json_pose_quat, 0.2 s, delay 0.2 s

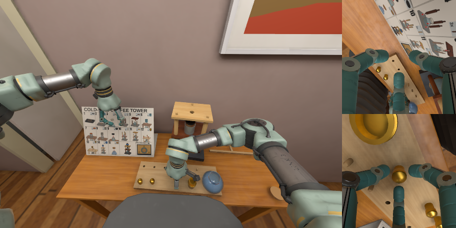R 354 -10 54, -1 0 -100, -51 86 0, 33, tips 0 -24 147, 21 12 147, -22 12 146. L 518 289 268, 0 0 -100, 100 2 0, 36, tips 0 26 147, 23 -13 147, -23 -13 147. Base. Camera 113 5 645, 78 3 -62, 4 -100 0
{"right": {"position": [0.354, -0.010, 0.054], "rotation": [0.004, 0.263, -0.965, 0.000], "gripper": 0.033, "thumb": [0.000, -0.024, 0.147], "index": [0.021, 0.012, 0.147], "middle": [-0.022, 0.012, 0.146]}, "left": {"position": [0.518, 0.289, 0.268], "rotation": [0.003, 0.701, 0.713, -0.001], "gripper": 0.036, "thumb": [0.000, 0.026, 0.147], "index": [0.023, -0.013, 0.147], "middle": [-0.023, -0.013, 0.147]}, "base": [0.000, 0.000, 0.000]}

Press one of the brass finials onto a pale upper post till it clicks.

{"right": {"position": [0.354, -0.010, 0.049], "rotation": [0.003, 0.263, -0.965, 0.000], "gripper": 0.002, "thumb": [0.000, 0.003, 0.135], "index": [-0.009, -0.005, 0.129], "middle": [0.008, -0.004, 0.130]}, "left": {"gripper": 0.035}}
